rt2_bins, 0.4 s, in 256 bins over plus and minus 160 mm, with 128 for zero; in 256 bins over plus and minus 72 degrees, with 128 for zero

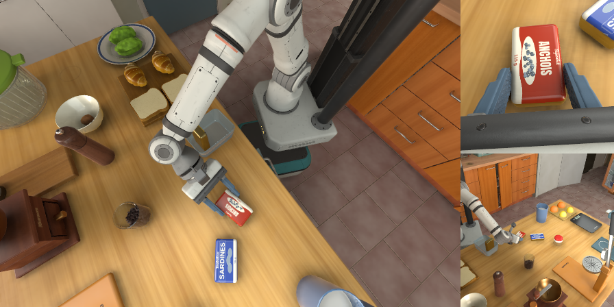R 392 425 24, -49 60 -63, 78 63 0, 57. Camera 391 492 551, -6 -37 -93, -98 20 -1

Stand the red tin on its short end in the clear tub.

0 126 115 158 130 110 134 145
